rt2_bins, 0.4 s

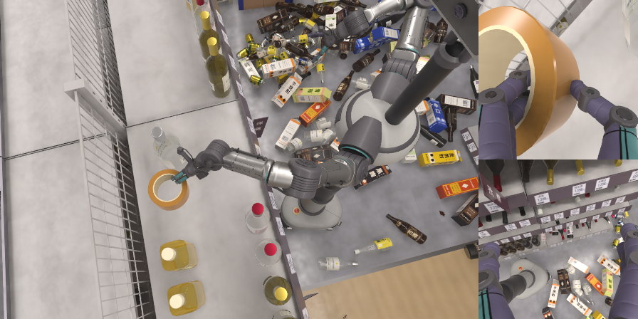R 310 -170 1538, 58 31 -75, 54 -84 8, 83, tips 0 -50 96, 8 49 97, -8 49 97. L 431 464 1623, 54 46 -70, 3 -84 -53, 15, tips 0 13 95, 8 -15 97, -8 -10 96. Camera 116 572 2560, 19 -24 -95, -86 -51 -4

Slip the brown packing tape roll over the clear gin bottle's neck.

0 128 128 128 128 128 128 0 128 128 128 128 128 128 128 128 128 140 94 185 134 122 86 255 128 128 128 128 128 128 128 128 128
